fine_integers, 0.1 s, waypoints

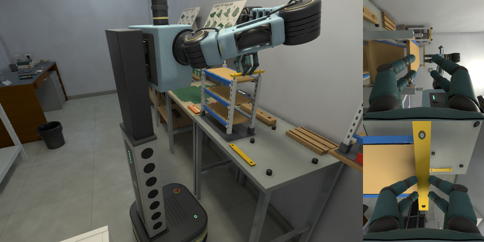R 369 -169 1132, 0 0 -100, -18 -98 0, 18, tips 18 -18 129, 19 17 129, -19 17 129, -19 -18 130. L 443 158 1125, 17 -99 -1, -3 -2 100, 31, tips 19 23 131, 19 -23 131, -19 -23 131, -19 23 130. Base. Camera -310 -765 1350, 44 77 -47, 86 -51 -3
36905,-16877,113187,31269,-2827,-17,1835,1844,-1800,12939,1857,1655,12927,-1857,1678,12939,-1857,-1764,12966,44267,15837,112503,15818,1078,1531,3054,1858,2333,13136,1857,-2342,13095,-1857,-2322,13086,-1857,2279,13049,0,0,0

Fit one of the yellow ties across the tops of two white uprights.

36872,-16902,111456,31310,-2781,25,395,1844,-639,12541,1857,-217,12141,-1857,-290,12115,-1857,272,12131,44215,15847,112502,15837,1174,1439,3033,1858,2328,13140,1857,-2408,13082,-1857,-2332,13080,-1857,2335,13033,10,54,2
